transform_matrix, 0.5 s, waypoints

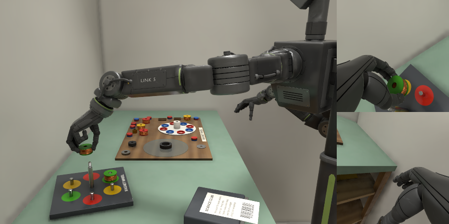R 430 -146 13, 20 29 -93, 98 -5 20, 81, tips 13 -10 103, 18 89 104, 3 90 105, -11 90 102, -24 88 86. L 308 759 118, 0 -1 -100, -51 -86 1, 28, tips 13 -20 104, 20 -61 105, 5 -61 105, -8 -36 47, -18 -35 43. Base. Camera -411 1044 430, 75 -61 -27, -63 -77 -1
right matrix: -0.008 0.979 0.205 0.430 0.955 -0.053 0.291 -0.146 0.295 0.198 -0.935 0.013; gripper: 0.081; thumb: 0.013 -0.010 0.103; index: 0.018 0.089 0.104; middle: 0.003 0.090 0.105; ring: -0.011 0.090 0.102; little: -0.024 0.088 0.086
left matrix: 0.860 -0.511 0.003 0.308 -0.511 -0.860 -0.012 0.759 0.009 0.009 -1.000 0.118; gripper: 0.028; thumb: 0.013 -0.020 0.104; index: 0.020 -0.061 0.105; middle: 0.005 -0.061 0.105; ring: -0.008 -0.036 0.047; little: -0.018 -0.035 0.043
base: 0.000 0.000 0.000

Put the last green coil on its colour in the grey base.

left matrix: 0.916 -0.402 0.000 0.257 -0.402 -0.916 -0.001 0.832 0.000 0.001 -1.000 0.069; gripper: 0.014; thumb: 0.015 -0.040 0.098; index: 0.019 -0.050 0.103; middle: 0.005 -0.051 0.102; ring: -0.009 -0.035 0.047
